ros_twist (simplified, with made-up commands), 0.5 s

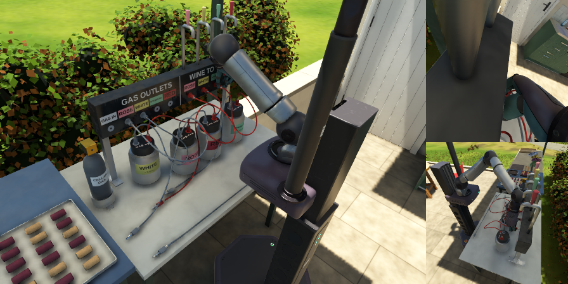R 614 -228 306, 19 15 -97, -21 -96 -19, 10, tips 11 34 124, 25 58 126, 6 59 125, -10 43 56, -22 42 51. Base. Camera -288 766 993, 53 -57 -62, -70 -71 5

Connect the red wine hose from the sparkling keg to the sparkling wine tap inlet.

twist: {linear: {x: 0.012, y: -0.001, z: 0.000}, angular: {x: 0.00, y: -0.01, z: 0.00}}
gripper: {position: 0.000}
thumb: {thumb_x: 0.000, thumb_y: 0.000, thumb_z: 0.000}
index: {index_x: 0.000, index_y: 0.000, index_z: 0.000}
middle: {middle_x: 0.000, middle_y: 0.000, middle_z: 0.000}
ring: {ring_x: 0.000, ring_y: 0.000, ring_z: 0.000}
little: {little_x: 0.000, little_y: 0.000, little_z: 0.000}
cmd_vel: {linear: {x: 0.000, y: 0.000}, angular: {z: 0.000}}
